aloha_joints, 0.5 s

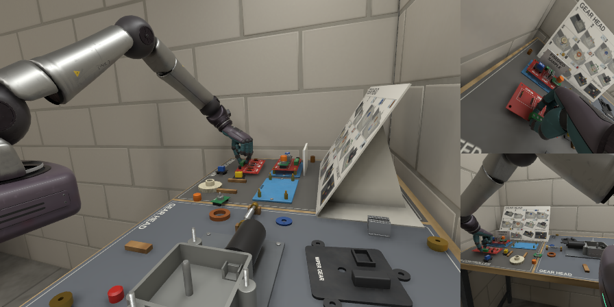R joints 0 62 4 60 -47 59 103, 711 -83 31, 0 1 -100, 24 -97 -1, 1, tips 15 35 124, 17 59 125, 6 44 71, -10 40 63, -21 39 57. Torso joints 705. Camera -50 -573 263, 79 57 -22, 57 -82 -7
[-0.001, 1.083, 0.070, 1.043, -0.824, 1.036, 1.805, 0.01, 0.015, 0.035, 0.124, 0.017, 0.059, 0.125, 0.006, 0.044, 0.071, -0.010, 0.040, 0.063, -0.021, 0.039, 0.057, 0.705]

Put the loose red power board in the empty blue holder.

[0.001, 1.051, 0.074, 1.040, -0.811, 1.062, 1.778, 0.00, 0.017, 0.051, 0.118, 0.019, 0.043, 0.119, 0.006, 0.044, 0.065, -0.009, 0.040, 0.057, -0.021, 0.040, 0.052, 0.705]
